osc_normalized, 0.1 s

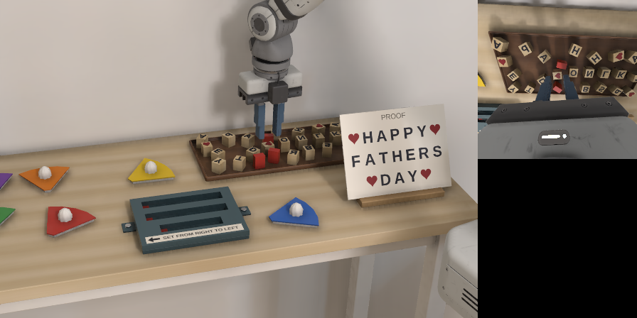R 627 213 57, 1 0 -100, -10 -99 0, 24. Base. Camera -492 886 743, 76 -41 -50, -47 -88 1

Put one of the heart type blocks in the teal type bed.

[0.001, 0.000, -0.051, 0.000, 0.000, 0.000, 0.56, 0.000, 0.000, 0.000]
